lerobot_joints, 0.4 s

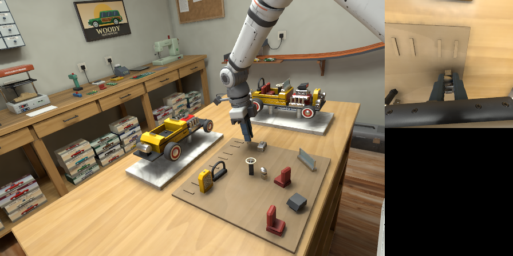R joints 23 44 96 -7 48 -26, 546 -231 50, -17 -3 -99, 15 -99 0, 15. Torso joints 543. Camera 213 403 451, 62 -66 -43, -77 -62 -15
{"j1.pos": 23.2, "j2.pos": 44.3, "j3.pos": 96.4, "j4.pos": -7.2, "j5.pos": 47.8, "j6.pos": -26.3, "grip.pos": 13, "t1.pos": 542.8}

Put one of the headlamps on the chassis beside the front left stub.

{"j1.pos": 21.9, "j2.pos": 43.1, "j3.pos": 88.7, "j4.pos": -4.5, "j5.pos": 53.6, "j6.pos": 7.9, "grip.pos": 0, "t1.pos": 542.7}
